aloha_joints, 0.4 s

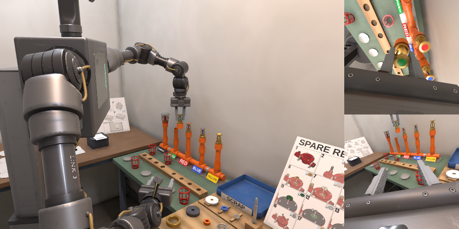R joints 9 36 -68 104 -1 18 -159, 333 -3 185, 31 95 0, 95 -31 0, 66. L joints 107 62 -126 92 -68 7 -152, 482 519 288, 0 0 -100, 100 -2 0, 28. Torso joints 902. Base. Camera 268 -837 668, 12 96 -25, 99 -12 1
[1.862, 1.076, -2.205, 1.609, -1.188, 0.124, -2.651, 0.26, 0.164, 0.625, -1.184, 1.807, -0.021, 0.310, -2.769, 0.60, 0.902, 0.000, 0.000, 0.000]

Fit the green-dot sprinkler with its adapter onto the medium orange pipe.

[1.831, 1.132, -2.221, 1.339, -1.188, 0.195, -2.734, 0.00, 0.164, 0.624, -1.184, 1.806, -0.021, 0.312, -2.768, 0.60, 0.902, 0.000, 0.000, 0.000]
